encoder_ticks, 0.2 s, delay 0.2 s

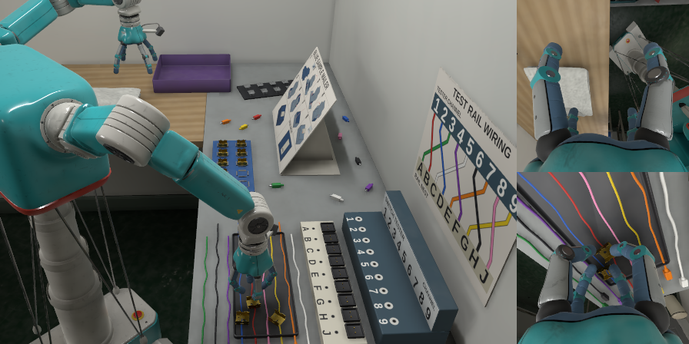R joints 42 125 -96 103 122 -41 91, 153 -680 50, 0 0 -100, -52 -85 0, 32, tips 0 -22 123, 22 0 123, 0 23 123, -23 0 124. L joints 101 43 -68 99 -72 98 -11, 410 88 276, 0 0 -100, 0 -100 0, 126, tips 0 73 123, 73 0 123, 0 -73 123, -73 0 123. Torso joints 490. Base. Camera -362 -1169 870, 60 55 -58, 69 -73 2
2522,3472,953,3214,3441,1583,3087,32,0,-22,123,22,0,123,0,23,123,-23,0,124,3196,2536,1277,3173,1228,3158,1927,126,0,73,123,73,0,123,0,-73,123,-73,0,123,490,0,0,2048

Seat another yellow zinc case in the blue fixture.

2514,3455,930,3189,3465,1603,3096,32,0,-22,123,22,0,123,0,23,123,-23,0,124,3197,2536,1277,3173,1228,3158,1927,126,0,73,123,73,0,123,0,-73,123,-73,0,123,490,0,0,2048
